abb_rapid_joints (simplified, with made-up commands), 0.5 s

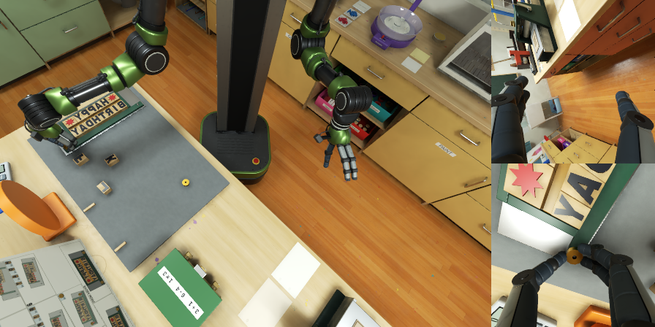R joints 52 16 74 -31 -67 -123, 364 -662 38, 2 4 -100, 22 97 4, 16, tips 0 -17 146, 12 15 146, -12 17 146. L joints 10 -12 124 0 -100 -1, 495 294 176, 77 14 -62, -61 -9 -78, 126, tips 0 75 145, 12 -74 147, -12 -74 147. Torso joints 691. Base. Camera 793 -92 869, -41 10 -91, 2 99 10
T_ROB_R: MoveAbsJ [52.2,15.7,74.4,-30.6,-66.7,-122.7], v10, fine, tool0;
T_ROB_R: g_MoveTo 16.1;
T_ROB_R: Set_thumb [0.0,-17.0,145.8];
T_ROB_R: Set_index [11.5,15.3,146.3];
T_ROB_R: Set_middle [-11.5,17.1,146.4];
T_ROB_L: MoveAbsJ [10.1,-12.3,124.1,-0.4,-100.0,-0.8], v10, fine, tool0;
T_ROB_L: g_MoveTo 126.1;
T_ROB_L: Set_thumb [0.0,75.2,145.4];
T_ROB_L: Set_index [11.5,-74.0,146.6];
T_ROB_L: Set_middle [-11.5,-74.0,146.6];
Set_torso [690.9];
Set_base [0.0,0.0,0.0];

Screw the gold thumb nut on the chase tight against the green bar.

T_ROB_R: MoveAbsJ [51.2,28.9,54.1,-33.6,-101.3,-62.5], v200, fine, tool0;
T_ROB_R: g_MoveTo 0.5;
T_ROB_R: Set_thumb [0.0,-6.5,142.5];
T_ROB_R: Set_index [11.5,9.9,144.9];
T_ROB_R: Set_middle [-11.5,10.3,144.4];
T_ROB_L: MoveAbsJ [10.1,-12.3,124.1,-0.4,-100.1,-0.7], v10, fine, tool0;
T_ROB_L: Set_index [11.5,-74.1,146.5];
T_ROB_L: Set_middle [-11.5,-74.1,146.5];
